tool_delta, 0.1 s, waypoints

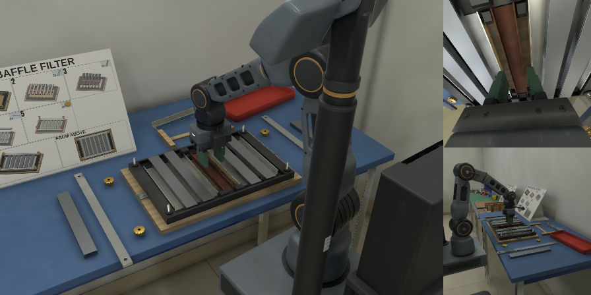R -21 713 1015, 1 100 0, 86 -1 51, 36. Base. Camera 766, 1 56 83, 100 -1 0

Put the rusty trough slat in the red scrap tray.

R500500503500500500500 B500500500
